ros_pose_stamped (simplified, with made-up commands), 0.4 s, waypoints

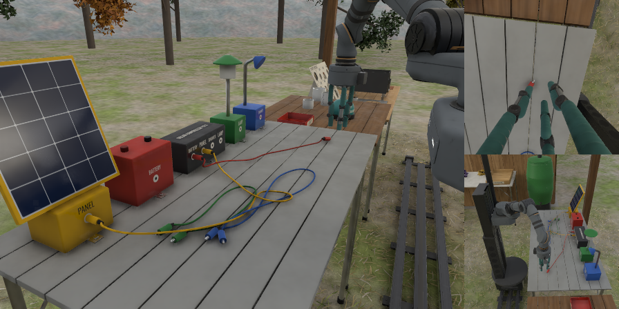R 393 -498 867, 0 1 -100, -68 -73 0, 40. Base. Camera 217 679 1195, 42 -83 -36, -89 -45 0
pose: {position: {x: 0.3932, y: -0.4982, z: 0.8673}, orientation: {x: -0.930, y: 0.367, z: 0.003, w: 0.004}}
gripper: {position: 0.0403}
base: {forward: 0.0000, left: 0.0000, turn_left: 0.000}

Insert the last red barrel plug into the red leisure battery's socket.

pose: {position: {x: 0.3934, y: -0.4950, z: 0.8694}, orientation: {x: -0.931, y: 0.366, z: 0.002, w: 0.002}}
base: {forward: 0.0001, left: -0.0016, turn_left: 0.000}
